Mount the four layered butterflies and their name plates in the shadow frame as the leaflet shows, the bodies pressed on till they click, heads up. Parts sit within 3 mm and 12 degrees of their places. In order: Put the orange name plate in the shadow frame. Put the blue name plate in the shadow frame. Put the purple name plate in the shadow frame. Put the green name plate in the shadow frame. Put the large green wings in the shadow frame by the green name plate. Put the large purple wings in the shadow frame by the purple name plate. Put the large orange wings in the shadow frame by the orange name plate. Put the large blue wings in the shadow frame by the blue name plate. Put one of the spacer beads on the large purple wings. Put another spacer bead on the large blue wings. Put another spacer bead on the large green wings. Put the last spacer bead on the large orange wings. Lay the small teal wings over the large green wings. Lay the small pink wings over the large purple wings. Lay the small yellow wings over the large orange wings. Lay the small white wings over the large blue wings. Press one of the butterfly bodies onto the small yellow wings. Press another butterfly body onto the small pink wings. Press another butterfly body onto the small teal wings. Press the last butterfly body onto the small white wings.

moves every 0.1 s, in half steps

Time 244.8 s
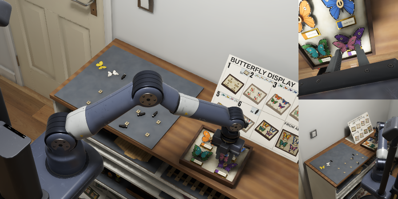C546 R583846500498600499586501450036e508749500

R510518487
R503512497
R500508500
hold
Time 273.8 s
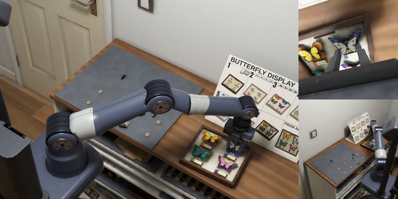C546 R596849518497600497587501451040e517767510

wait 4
R496500499
R496502499498500499500
R496502499
R498504499
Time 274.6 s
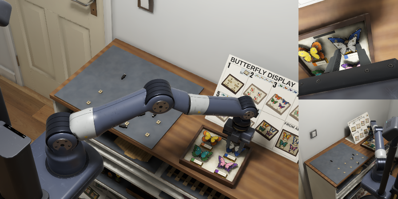C546 R596850518497600496587501451040e517767510

hold
R498502499
R498502499
R498504499
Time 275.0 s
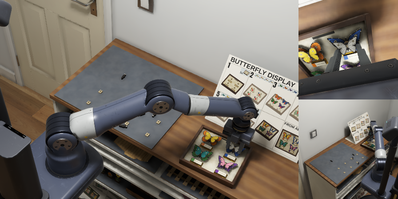C546 R596851518497600496587501451040e517767510

R498506499
R497506501
hold
hold
hold
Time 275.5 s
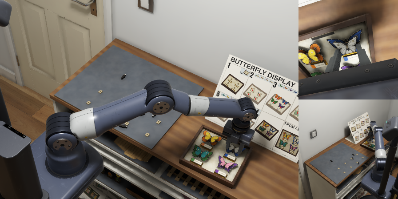C546 R596852518497600496587501451040e517768510

R498498499500500500510
R498498499500500500507
hold
hold
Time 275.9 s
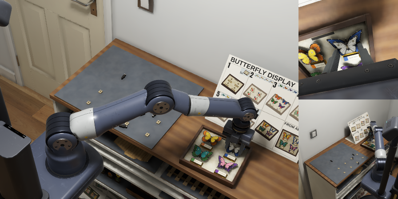C546 R596852518497600496587501451047e517768510

R498494499
R498484499
R489472506500500500476
R475462520
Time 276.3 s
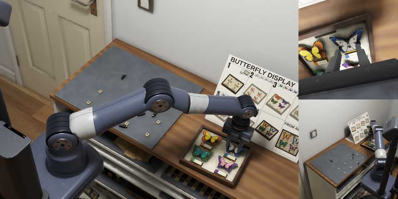C546 R594848519497600496587501451033e516766510

R456462541
R437470557
R426478568
R420486574502500501500
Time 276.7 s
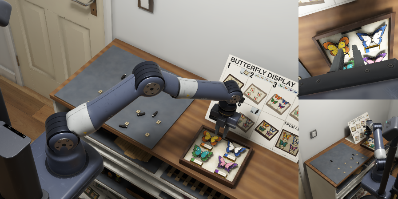C546 R581842533498600496587500451023e508752516

R420492574
R420496574
R422498573
R422498573503498499500
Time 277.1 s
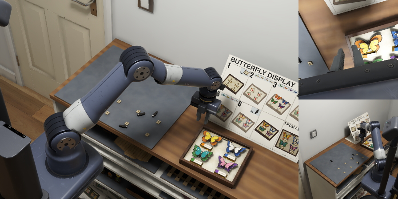C546 R566842547497600497587501451023e498742523

R422498573
R420498572
R420498574
R419498576
